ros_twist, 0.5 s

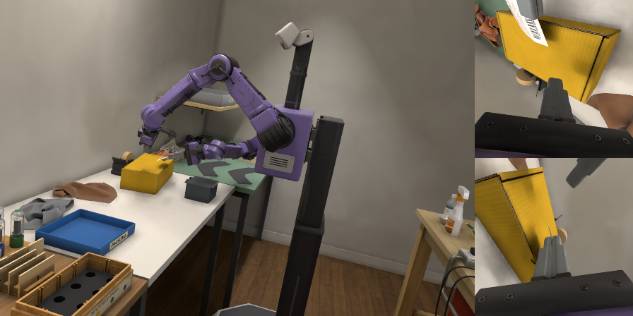R 528 -35 154, 94 5 -32, 32 2 95, 0. L 605 53 182, 29 -55 -78, -5 81 -59, 0. Base. Camera -62 1491 554, 19 -96 -22, -96 -22 17

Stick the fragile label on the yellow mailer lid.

right_twist: {linear: {x: 0.068, y: 0.011, z: 0.005}, angular: {x: 0.00, y: -0.11, z: 0.00}}
right_gripper: {position: 0.004}
left_twist: {linear: {x: 0.000, y: 0.000, z: 0.000}, angular: {x: 0.00, y: 0.00, z: 0.00}}
left_gripper: {position: 0.003}
cmd_vel: {linear: {x: 0.000, y: 0.000}, angular: {z: 0.000}}
